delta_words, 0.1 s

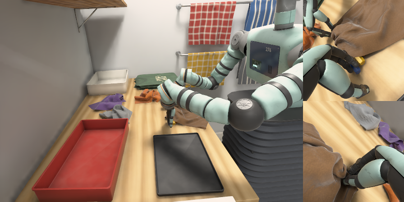R 75 465 890, 0 100 -5, -100 0 -2, 0, tips 14 32 106, 18 44 106, 6 44 106. L 69 449 702, -2 99 -16, -5 -16 -99, 38, tips 13 -13 105, 19 -65 106, 3 -63 104. Base. Camera 1258, -2 43 90, 100 5 0

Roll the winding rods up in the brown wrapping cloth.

R left 1 down 2 tipaway 0t504536481i498477488m498488493 L left 1 down 7 near 2 tipnear 1 open 4t500500500i497497500m501495503 B500500500
